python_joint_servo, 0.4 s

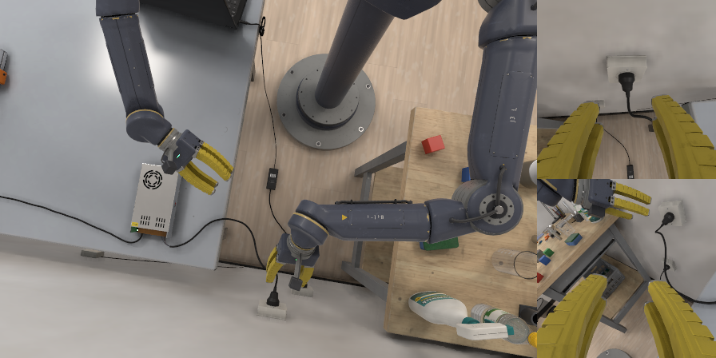R joints 92 28 -127 74 4 49 -91, 690 -35 210, 4 92 -38, 78 -27 -57, 48. L joints 80 34 -94 86 65 -83 -61, 793 247 178, 62 19 -76, 45 -88 15, 61. Camera 688 122 1122, -8 -7 -99, -59 81 0
right.servo_j([1.601, 0.488, -2.213, 1.294, 0.067, 0.847, -1.592])
right.gripper.move(0.048)
left.servo_j([1.390, 0.587, -1.635, 1.509, 1.132, -1.443, -1.069])
left.gripper.move(0.061)

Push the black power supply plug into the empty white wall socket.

finish()
